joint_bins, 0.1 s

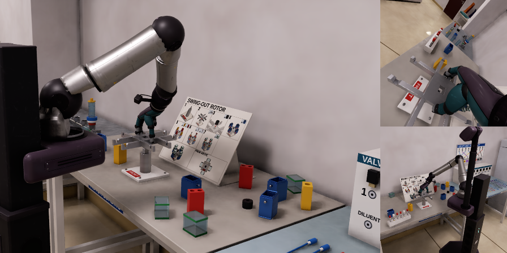R joints 39 58 57 101 -17 31 -66, 517 124 154, 0 0 -100, 23 97 0, 74, tips 16 3 125, 23 91 125, 6 92 125, -10 43 56, -22 41 51. Torso joints 755. Base. Camera -640 -1048 589, 75 62 -23, 64 -77 3

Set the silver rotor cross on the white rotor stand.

126 131 126 125 128 129 128 156 128 128 128 128 128 128 128 128 128 128 128 128 128 128 128 128 128 128 128
